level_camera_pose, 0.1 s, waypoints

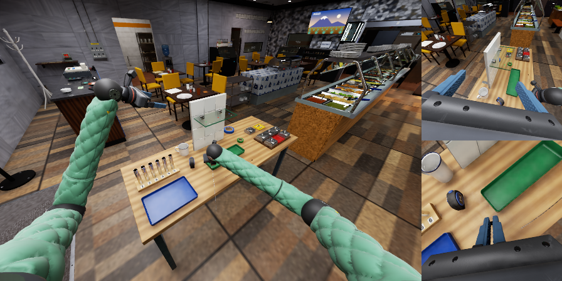R 5 661 669, -7 85 52, 99 -1 15, 7. L -270 250 678, 50 43 75, 74 24 -63, 110. Head 9 36. Camera 799, 0 59 81, 100 0 0
R501665417493585552599499515007 L433563419550543575574524437110 E500500

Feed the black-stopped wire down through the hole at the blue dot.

R506655421487578561598500521000 L433563419548544576575525438110 E501498
